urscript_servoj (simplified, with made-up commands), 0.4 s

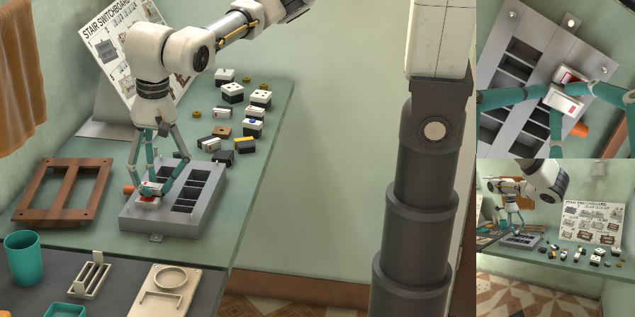R joints 50 27 -79 106 51 -91 73, 496 -38 62, 4 -1 -100, 100 2 4, 23, tips 0 -17 198, 16 9 199, -16 9 199. Torso joints 519. Base. Camera 88 1057 779, 19 -85 -49, -98 -21 -1
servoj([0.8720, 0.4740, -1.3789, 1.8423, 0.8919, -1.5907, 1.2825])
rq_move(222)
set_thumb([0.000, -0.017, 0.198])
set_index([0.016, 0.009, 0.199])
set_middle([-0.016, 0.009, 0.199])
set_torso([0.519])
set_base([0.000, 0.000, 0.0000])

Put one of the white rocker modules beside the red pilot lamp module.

servoj([0.8718, 0.4738, -1.3793, 1.8407, 0.8919, -1.5901, 1.2819])
rq_move(209)
set_thumb([0.000, -0.021, 0.198])
set_index([0.021, 0.012, 0.199])
set_middle([-0.019, 0.012, 0.198])
